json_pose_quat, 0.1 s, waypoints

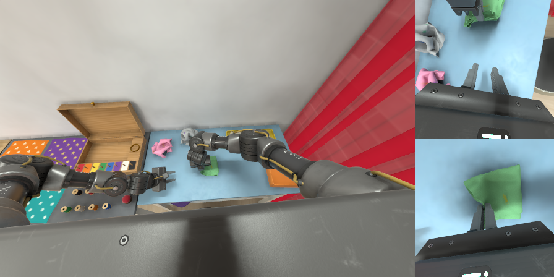R 442 -2 42, 15 -10 -98, 2 -99 11, 5. L 378 166 87, 36 -50 -79, -91 1 -42, 30. Base. Head -5 57. Camera 120 -6 839, 54 -5 -84, -9 -100 0
{"right": {"position": [0.442, -0.002, 0.042], "rotation": [0.053, 0.996, 0.013, 0.072], "gripper": 0.005}, "left": {"position": [0.378, 0.166, 0.087], "rotation": [0.034, 0.625, -0.709, 0.325], "gripper": 0.030}, "base": [0.000, 0.000, 0.000], "head": [-0.086, 0.995]}

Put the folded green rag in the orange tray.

{"right": {"position": [0.442, -0.003, 0.048], "rotation": [0.053, 0.996, 0.013, 0.071], "gripper": 0.006}, "left": {"position": [0.378, 0.165, 0.087], "rotation": [0.031, 0.624, -0.709, 0.327]}, "head": [-0.083, 0.996]}
